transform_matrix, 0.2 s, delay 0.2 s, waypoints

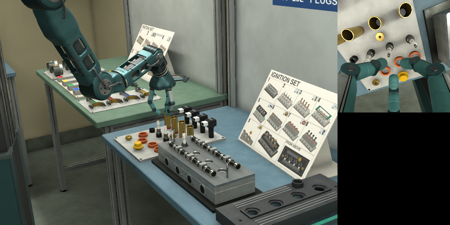R 445 302 133, 0 -1 -100, -56 -83 1, 26, tips 0 -22 152, 19 11 152, -18 11 152. Base. Camera 180 -1392 715, 16 93 -33, 98 -18 -6
matrix: 0.829 -0.560 -0.002 0.445 -0.560 -0.829 -0.010 0.302 0.004 0.010 -1.000 0.133; gripper: 0.026; thumb: 0.000 -0.022 0.152; index: 0.019 0.011 0.152; middle: -0.018 0.011 0.152
base: 0.000 0.000 0.000

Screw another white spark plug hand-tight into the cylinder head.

matrix: 0.887 -0.462 0.001 0.434 -0.462 -0.887 0.002 0.355 0.000 -0.002 -1.000 0.121; gripper: 0.027; thumb: 0.000 -0.021 0.152; index: 0.019 0.010 0.152; middle: -0.019 0.011 0.153
